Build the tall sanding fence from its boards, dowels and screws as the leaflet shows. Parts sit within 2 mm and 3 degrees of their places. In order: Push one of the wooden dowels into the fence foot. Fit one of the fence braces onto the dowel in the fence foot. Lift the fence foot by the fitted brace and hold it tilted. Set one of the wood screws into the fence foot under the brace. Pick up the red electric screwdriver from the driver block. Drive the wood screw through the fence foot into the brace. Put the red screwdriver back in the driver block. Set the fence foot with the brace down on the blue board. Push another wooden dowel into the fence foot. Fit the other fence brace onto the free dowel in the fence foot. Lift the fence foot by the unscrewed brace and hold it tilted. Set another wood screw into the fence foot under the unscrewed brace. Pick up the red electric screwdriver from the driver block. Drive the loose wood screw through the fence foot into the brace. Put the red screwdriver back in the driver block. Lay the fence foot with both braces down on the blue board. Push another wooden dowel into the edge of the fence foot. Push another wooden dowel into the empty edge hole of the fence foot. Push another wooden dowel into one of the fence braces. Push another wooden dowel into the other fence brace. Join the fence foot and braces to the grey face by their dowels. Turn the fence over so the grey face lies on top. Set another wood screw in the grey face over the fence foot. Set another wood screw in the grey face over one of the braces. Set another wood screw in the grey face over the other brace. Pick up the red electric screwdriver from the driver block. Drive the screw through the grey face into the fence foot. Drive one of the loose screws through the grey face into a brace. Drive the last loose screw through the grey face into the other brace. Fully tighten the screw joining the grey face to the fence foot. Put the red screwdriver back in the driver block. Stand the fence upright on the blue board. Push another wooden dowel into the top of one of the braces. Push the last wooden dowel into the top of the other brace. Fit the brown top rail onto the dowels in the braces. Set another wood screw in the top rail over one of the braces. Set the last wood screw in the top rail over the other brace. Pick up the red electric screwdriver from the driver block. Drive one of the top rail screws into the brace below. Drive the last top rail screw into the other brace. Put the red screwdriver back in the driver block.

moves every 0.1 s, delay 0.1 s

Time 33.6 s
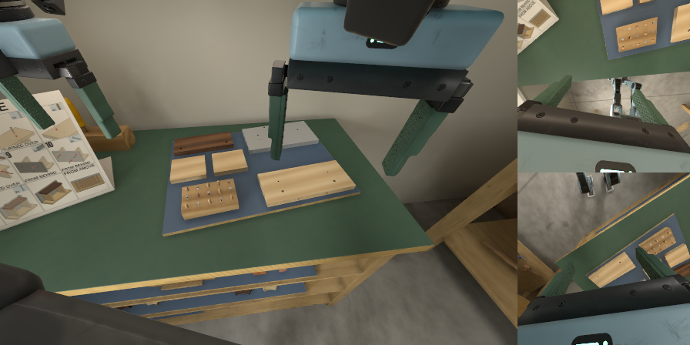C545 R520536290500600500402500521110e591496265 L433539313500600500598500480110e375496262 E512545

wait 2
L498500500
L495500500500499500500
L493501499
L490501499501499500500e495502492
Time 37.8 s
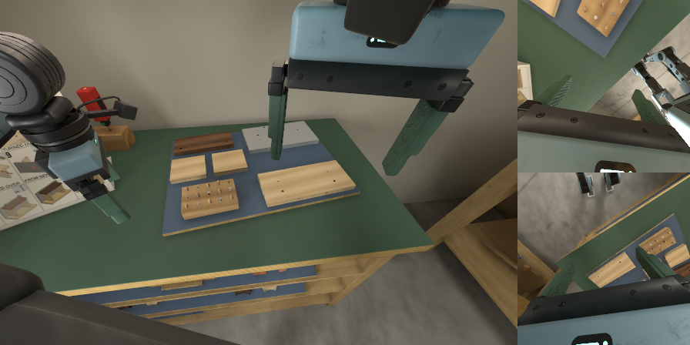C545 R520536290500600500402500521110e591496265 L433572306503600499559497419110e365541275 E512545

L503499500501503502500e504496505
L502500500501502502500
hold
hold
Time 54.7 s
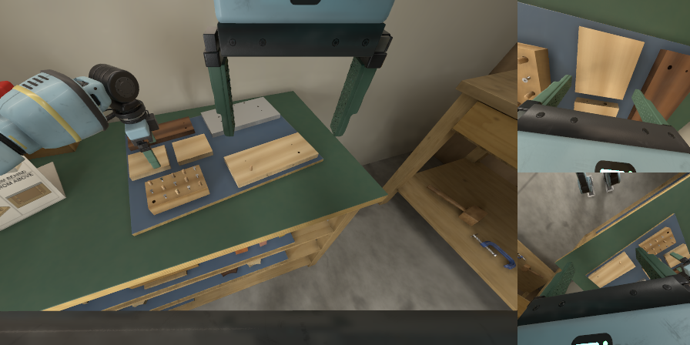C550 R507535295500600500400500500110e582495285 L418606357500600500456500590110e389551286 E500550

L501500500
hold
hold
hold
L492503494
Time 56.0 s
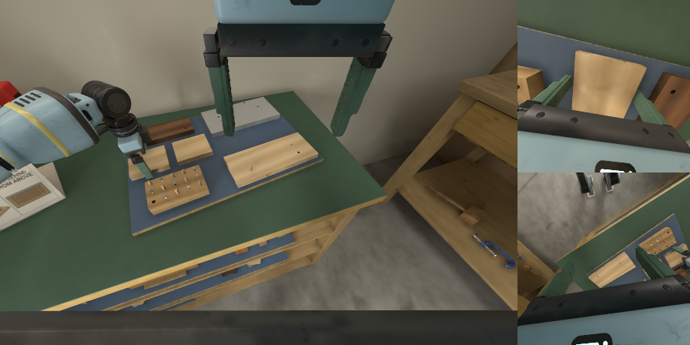C550 R507535295500600500400500500110e582495285 L411613353500600500455500589110e384554281 E500550

L500500500500500500460
L500500500500500500460
L500500500500500500460
L500500500500500500490
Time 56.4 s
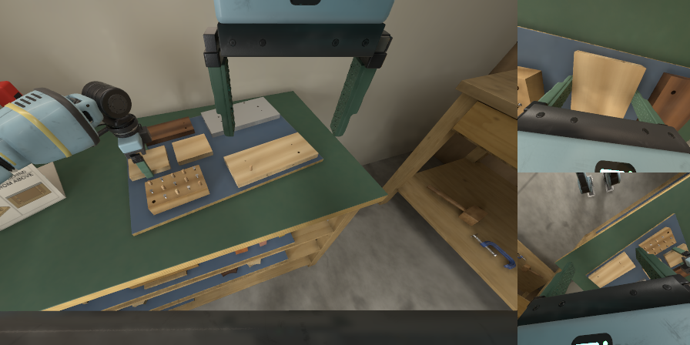C550 R507535295500600500400500500110e582495285 L411613353500600500455500589100e384554281 E500550

L500500500500500500490
L500500500500500500490
hold
hold
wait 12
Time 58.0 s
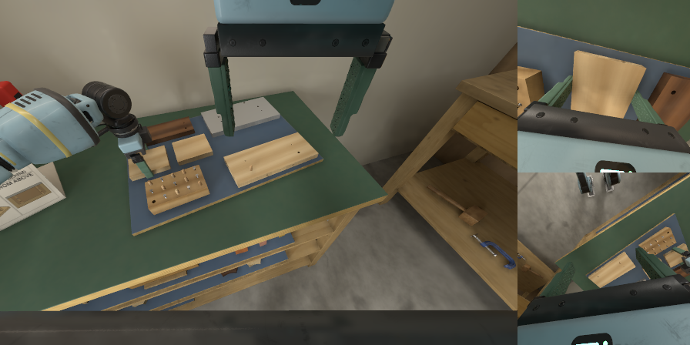C550 R507535295500600500400500500110e582495285 L411613353500600500455500589100e384554281 E500550

hold
hold
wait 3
R490510516501501508489 L504478499500501498500
R480521532502503516471 L510458497500502496500
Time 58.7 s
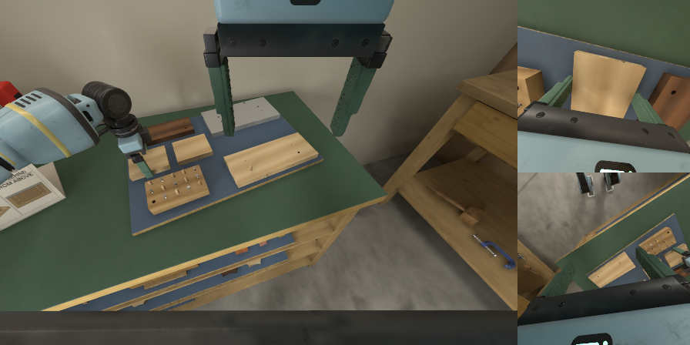C550 R507535295500600500400500500110e582495285 L411613353500600500455500589100e384554281 E500550

R477525540501503520500 L526458492499506490500e496485499
R477524540501503520470 L542472486498510483500e496494497
R476524539502503520500 L549478483499512480500e497501497
R476524539502503520483 L550479483500513479500e498505497
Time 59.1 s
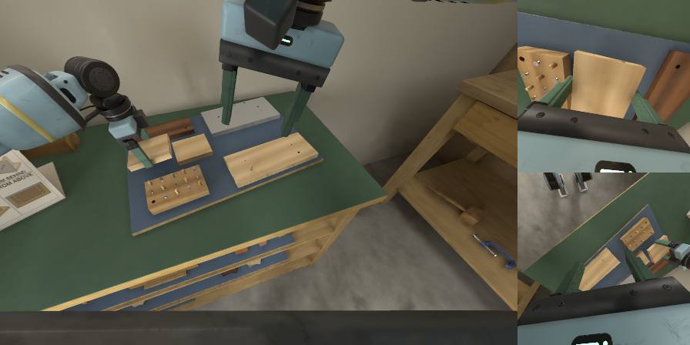C550 R498544310475597502403475504067e585506291 L421597349514599499463507593100e382550281 E500550

R476523540501504521500 L551480483501512478500e499507498
R478522538501503519500 L552480483502512477500e499509498
R486514524501502513500 L551478483503512478500
R494505509 L550478483504511478500
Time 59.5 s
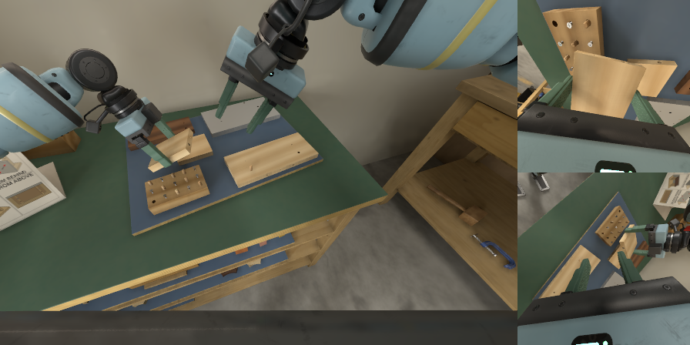C550 R488555326448586505415448508050e587521296 L443588342544590496483513598100e381552280 E500550

R499499501 L551477482505510477500
R500500500 L550477482505510477500
L550477484506509478500
L546478485506508479500
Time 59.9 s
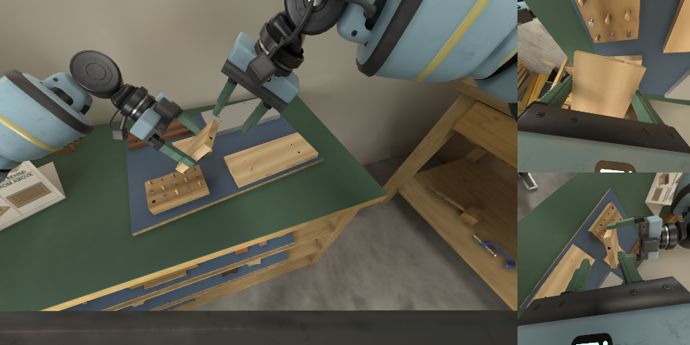C550 R487556328445583506417444508050e587523296 L465579335570571493502507600100e383558280 E500550

L529486490504505486500
L511494496502502494500
hold
hold
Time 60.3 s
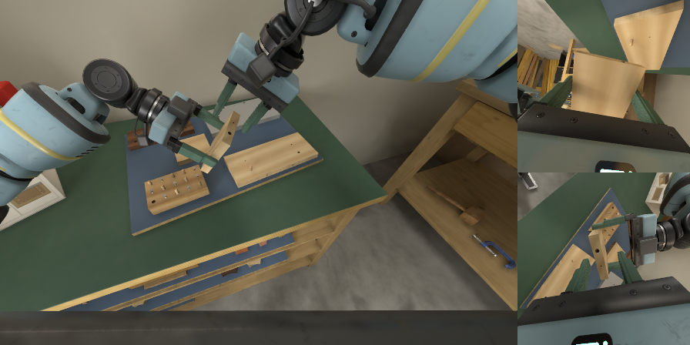C550 R487556328445583506417444508050e587523296 L478572331582556491511499599100e385564280 E500550

hold
L500500500
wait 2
R496514501500502500500
R491529501501503500500
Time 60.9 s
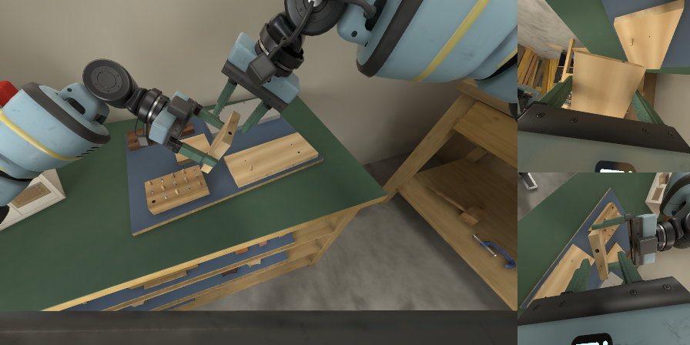C550 R487556329444583507418444509050e587523296 L478572331582556492511499599100e385564280 E500550

R485533501500502500500e491512505
R482529502e487508505
R482527503e484510506
R483526503 Le498497500
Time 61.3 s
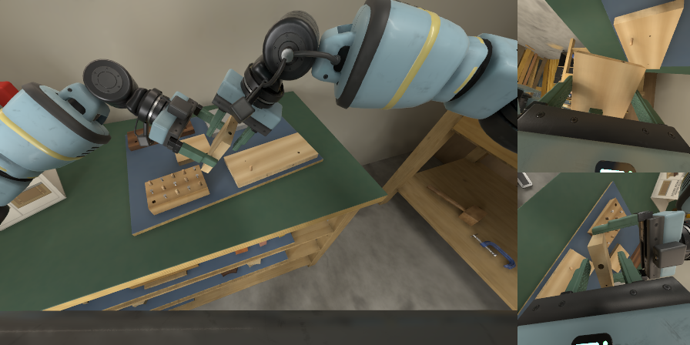C550 R480570329445583508418444511050e583528298 L478573331582556492511499599100e385563280 E500550

R487519502
R492512501
R496506500
hold
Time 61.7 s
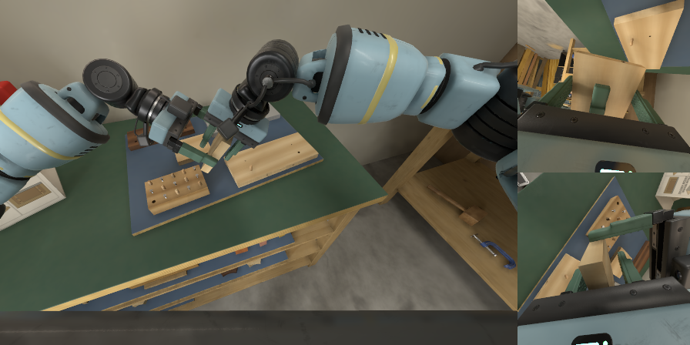C550 R475577330445583508418444510050e578532300 L478572331582556492511499599100e385562280 E500550

hold
R500500500500500500460
R500500500500500500460
R500500500500500500460
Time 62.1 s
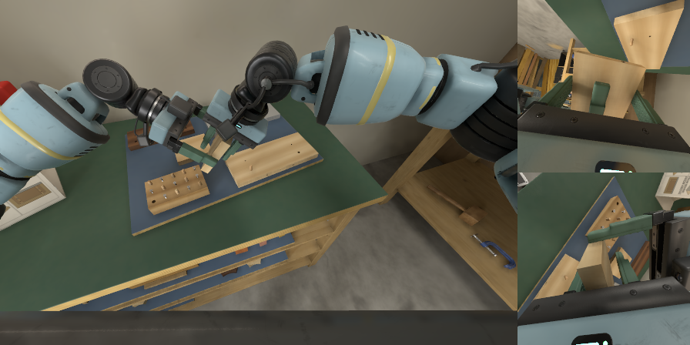C550 R475577330445583508418444510036e578532300 L478572331582556492511499599100e385563280 E500550

R500500500500500500471
hold
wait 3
L500500500500500500510
hold
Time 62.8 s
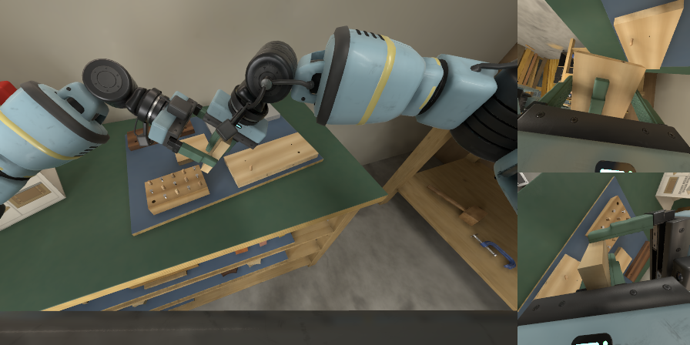C550 R475577330445583508418444511018e578532300 L478572331582556492511499599100e385562280 E500550

hold
hold
L492495501
L477484502
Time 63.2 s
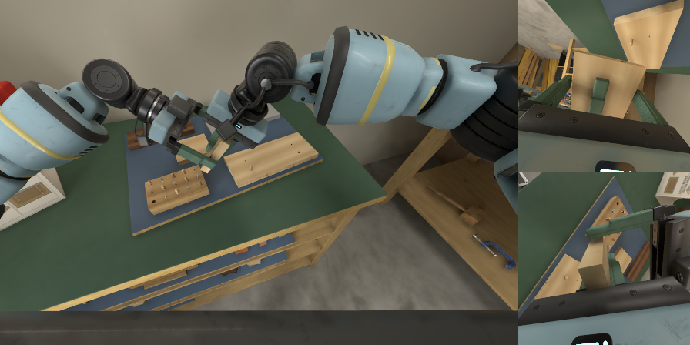C550 R475577330445583508418444510018e578532300 L478572331582556492511499599110e385562280 E500550

L464479504
L458484506
R502501502496507499500 L457492507
R505503506488519497500 L456499508
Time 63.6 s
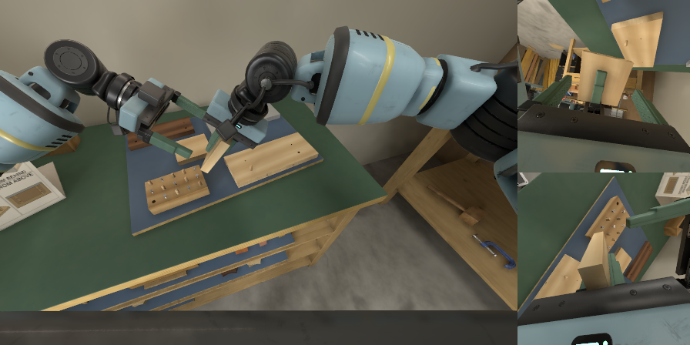C550 R475577330445583508418444510018e578532300 L464565333582556492511499599110e380559277 E500550

R506504509482527495500 L455503508
R507505510481530494500 L455504508
R507505509482530494500 L465504506
R507504509484531494500 L482503504
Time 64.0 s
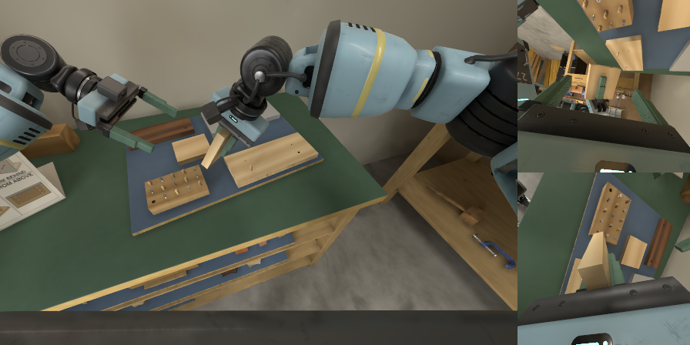C550 R477579333453588507425456550018e574529300 L445566336582556492511499599110e375558272 E500550

R507504509485532494500
R507504509485532494500e487489499
R507505509486532494500
R507504510488533494500
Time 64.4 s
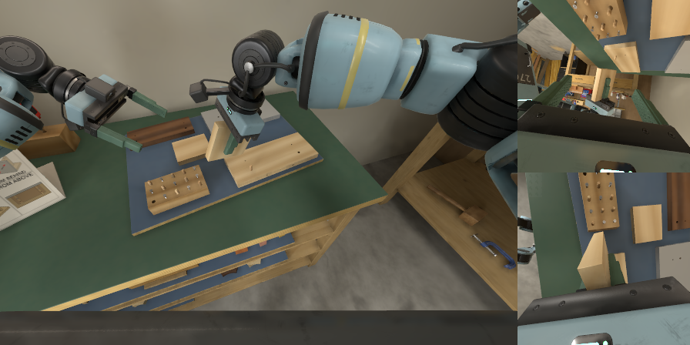C550 R480581337464593505456478587018e569526300 L440566337582556492511499599110e375558272 E500550

R507505509488533493500
R507504509489533493500
R507504509490534493500
R507504509491534493500
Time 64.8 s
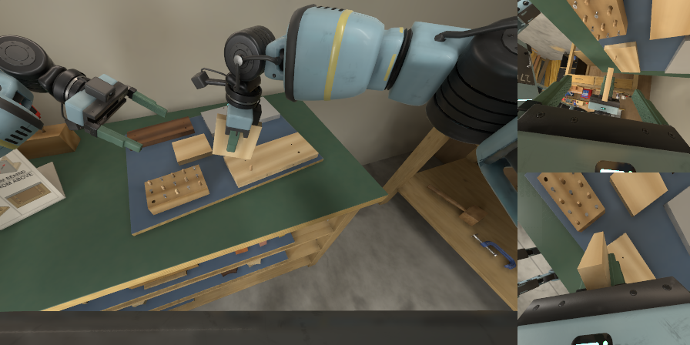C550 R484583341476597503502498600018e563523300 L440566337582556492511499599110e375558272 E500550

R507505509493534492500
R507504509494534492500
R507504509494535492500
R507504509495535492500
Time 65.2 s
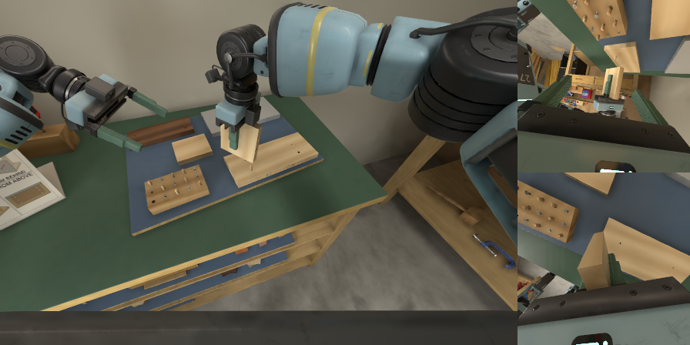C550 R487585345488599501552506586018e555522299 L440566337582556492511499599110e375558272 E500550

R506511508497531492500
R506522507498526493500
R504523505499518496500
R502513502500508498500 L500500500
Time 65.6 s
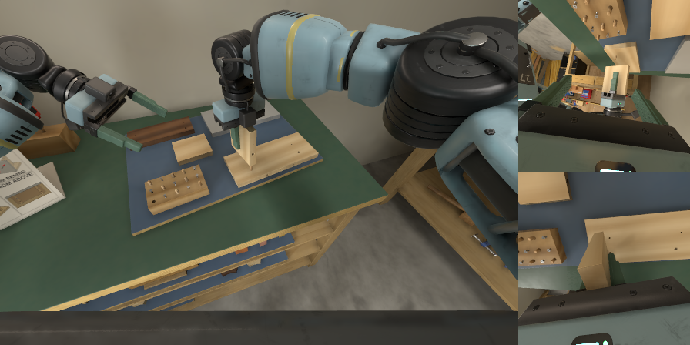C550 R490590349499600499585502553018e547525299 L440566337582556492511499599110e375558272 E500550

R501503500
R500500499500500500500
R500500500
hold
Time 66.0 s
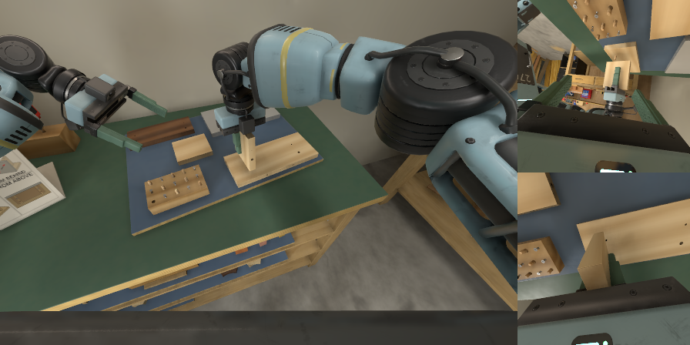C550 R490594349501600499589500546018e546527299 L440566337582556492511499599110e375558272 E500550

hold
hold
R501502500
R503504501501501500500
R504505501501502500500
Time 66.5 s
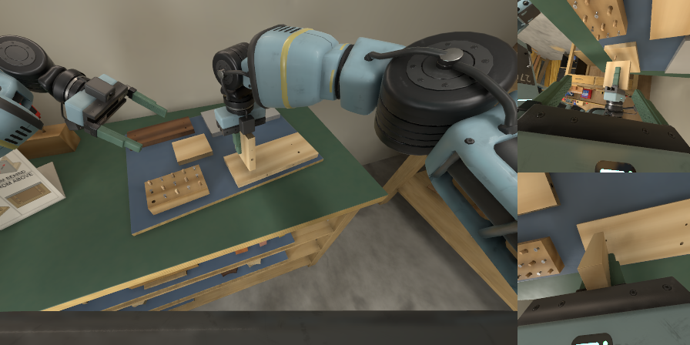C550 R490594349501600499589500546018e546527299 L440566337582556492511499599110e375558272 E500550

R504505501e504497499
R503504501501501500500 Le499496500
R502501501
R501499500
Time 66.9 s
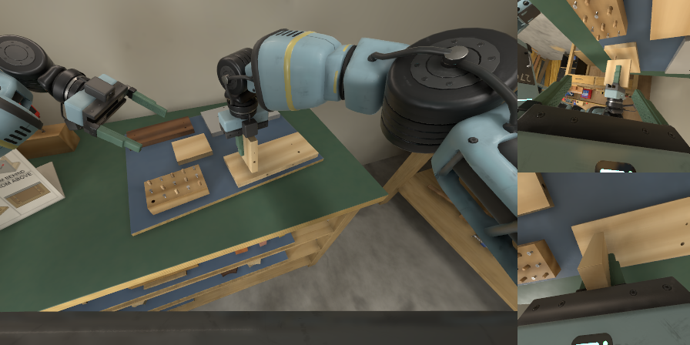C550 R492597350500600500590500544018e548527299 L440566337582556491511499599110e374557271 E500550

hold
hold
hold
hold
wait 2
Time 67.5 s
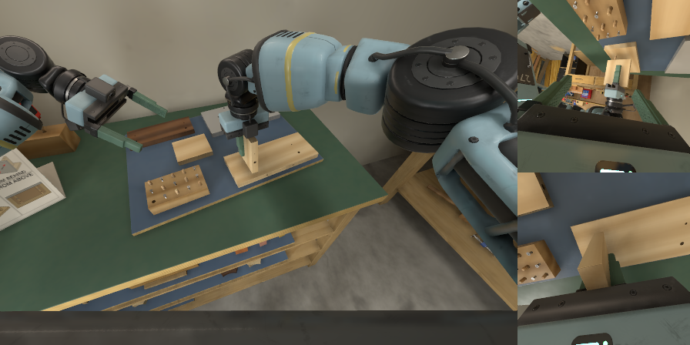C550 R492597350500600500590499544018e548527299 L440566337582556492511499599110e374557271 E500550

R500500500499500500500
R500502500
R500505500
R500508500
R500508500
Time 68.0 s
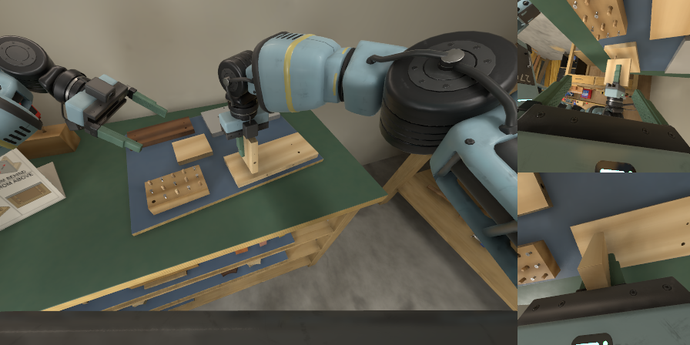C550 R492598350500600500590500544018e548527299 L440566337582556492511499599110e374557271 E500550

R500509500
R500512500
R500514500
R500516500
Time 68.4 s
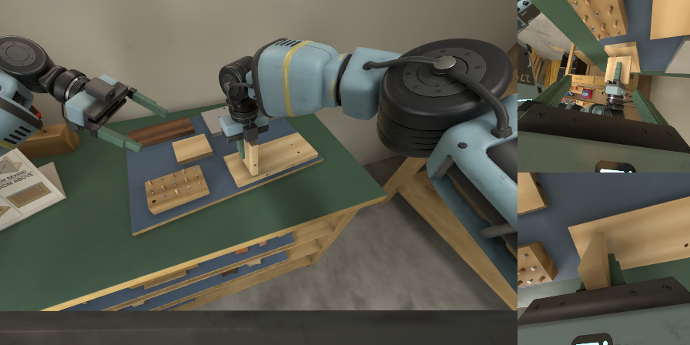C550 R492600350501600500590500544018e547529300 L440566337582556492511499599110e374557272 E500550

R500518500
R500520500
hold
R500517500
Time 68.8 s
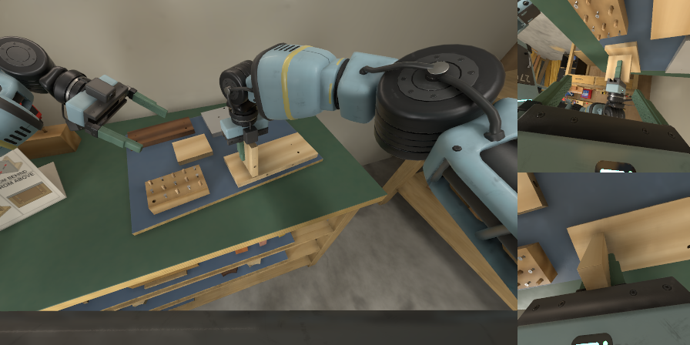C550 R492602351501600500590499544018e547530300 L440566337582556492511499599110e374557272 E500550

hold
hold
hold
hold
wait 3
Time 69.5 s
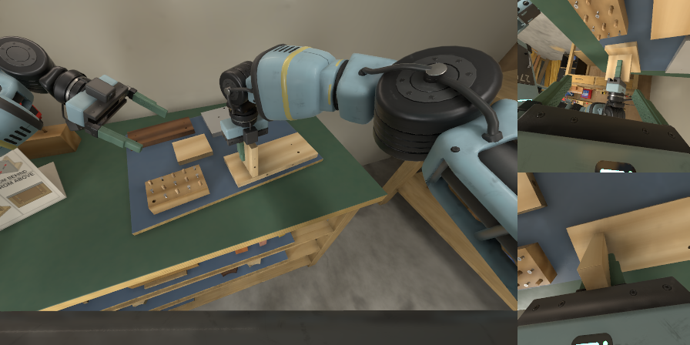C550 R492602351501600500590499544018e547530300 L440566337582556492511499599110e374557272 E500550

hold
R500517500
R500520500
R500524500
R500524500
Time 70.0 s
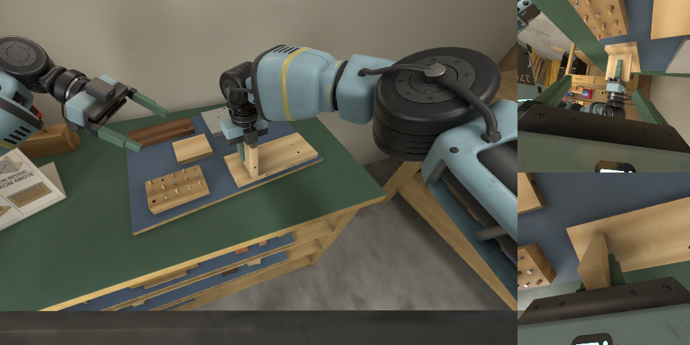C550 R492603351501600500590499544018e547531301 L440566337582556492511499599110e374557272 E500550

R500522500
R500502503
hold
R500502502
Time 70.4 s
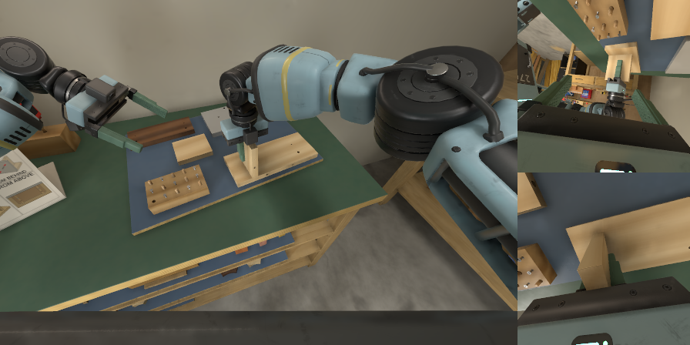C550 R492602350501600500590500544018e547530300 L440567337582556492511499599110e374557271 E500550

hold
hold
hold
hold
hold
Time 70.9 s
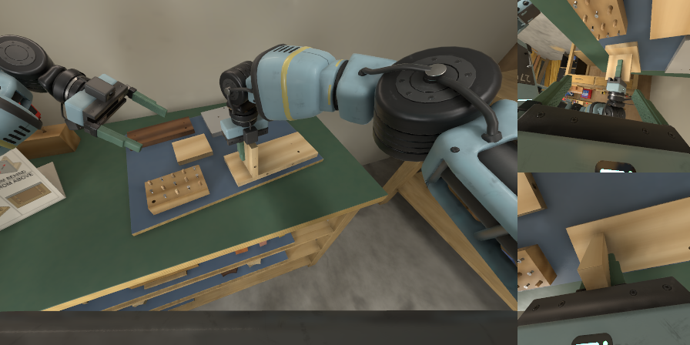C550 R492603351501600500590499544018e547531300 L440566337582556492511499599110e374557272 E500550

hold
R499503499 L504509496507505507500
R499505498 L508518493514510515478
R499504498 L509520491517513518500
R499501498 L508520491516514518465
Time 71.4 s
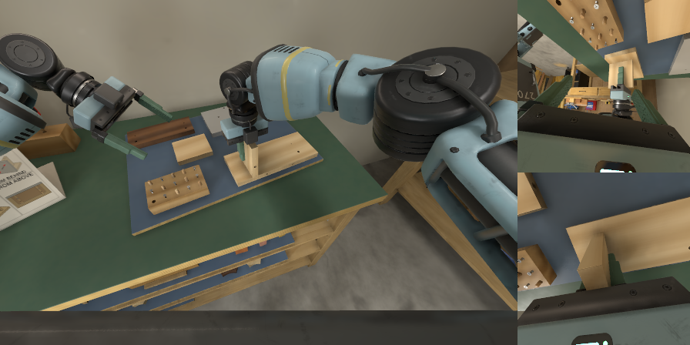C550 R492603351501600500590499544018e547531300 L443571335573568493521488597100e374557272 E500550

R499493498 L508520491514515518500
R499482499 L508519492513516518476
R501470500 L508518491512517518500
R501464500 L508518490511517518480
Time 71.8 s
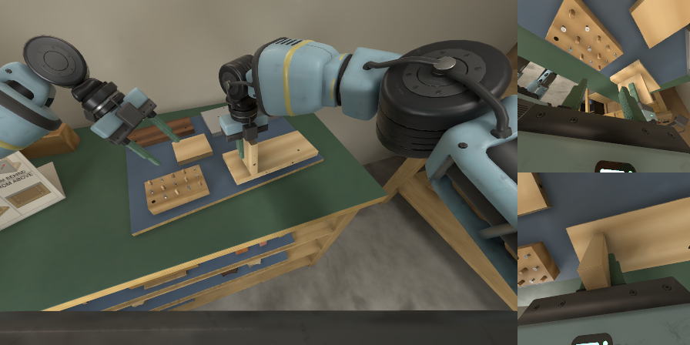C550 R492598350500600499590501544018e548529299 L446579331550586495547478585054e376555274 E500550

R501460499500500500500 L508518491510518518500
R503456498498501502500 L508518491508518518482
R507446495496502505500 L508517491507519519500
R510437492494503507500 L508518491506519519500
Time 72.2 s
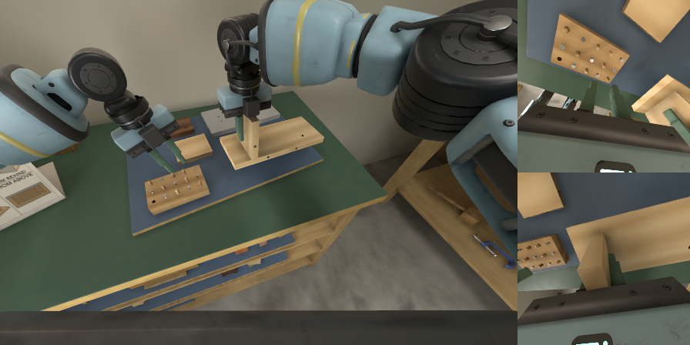C550 R493581349496600496590505543018e549521298 L450587327524597497574484566023e381554279 E500550

R513436490491504509500 L507525492504516516500e515500512
R516441488489505512500 L505531493502513513500
R519452486487506515500 L502523496501508508500
R521462484486506517500e539494498 L501510499
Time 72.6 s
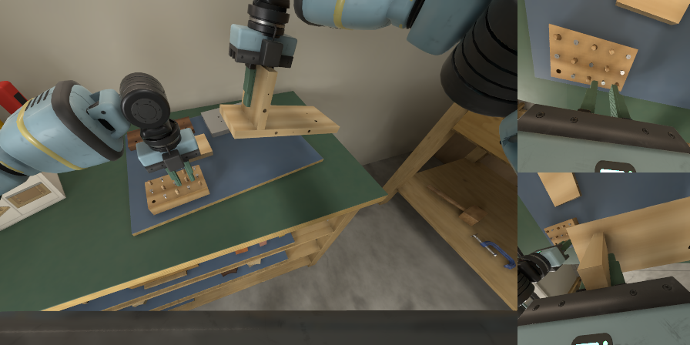C550 R498554345479596483590526534018e558512296 L453598324501600499589499547023e388555284 E500550

R523471482485507519500e548502497
R525475480484508522500e556509496
R527481478483508524500
R528484478483508526500
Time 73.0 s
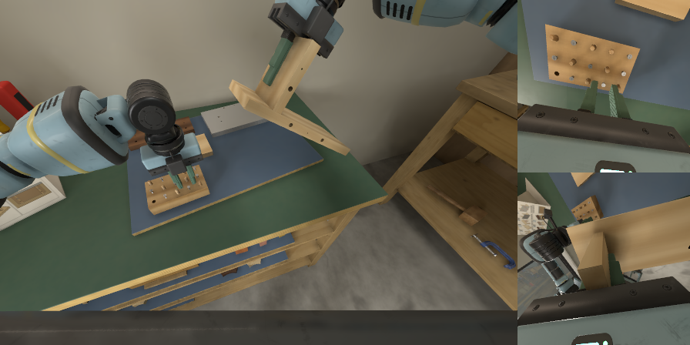C550 R508543337448579467579559515018e579513295 L452600324500600500589500546023e388556285 E500550

R528489477484509527500
R528492477485509528500
R528496476485509528500
R527499477486509528500e551540467
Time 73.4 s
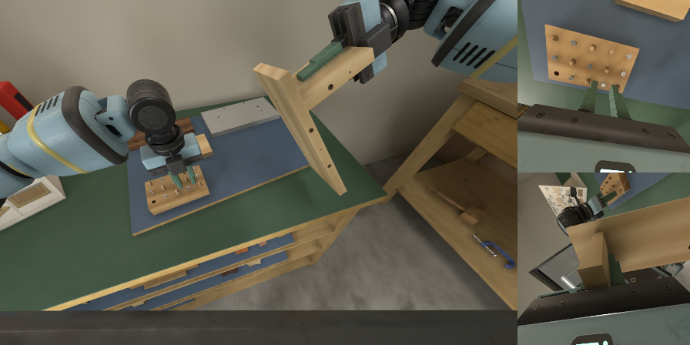C550 R520538327418542462549587490018e606527288 L452600324500600500589500546023e388556285 E500550

R526500478488508528500e544538464
R525501479489508527500e537537463
R523503480491507526500e530534464
R521504481492507524500e524528466
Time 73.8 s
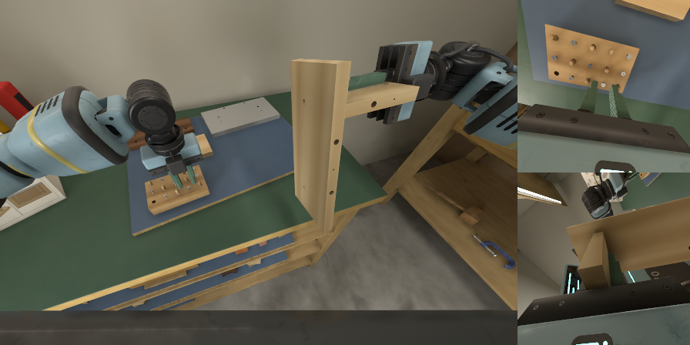C550 R531539317404499470509595470018e626543273 L452600324500600500589500546023e388556285 E500550

R518505484493506521500
R515505486495505519500
R512505488496504516500
R509505491497503512500
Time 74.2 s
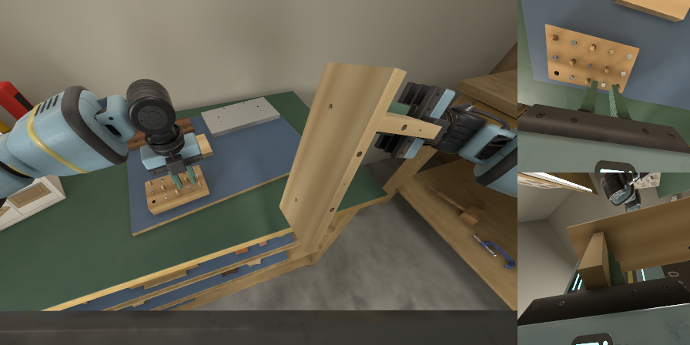C550 R538541311407469481477590464018e634554261 L452600324500600500589500546023e388556285 E500550

R506504494498501508500
R503503496499500505500
R501502498499500504500
R501501499
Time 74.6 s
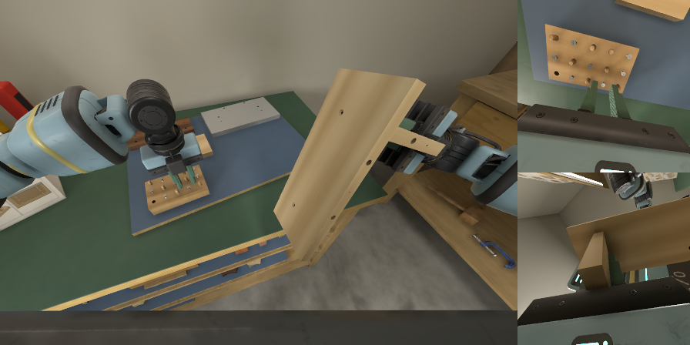C550 R541543308410459483468587463018e635557256 L452600324500600500589500546023e388556285 E500550

hold
hold
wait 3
L500504498
L501509497
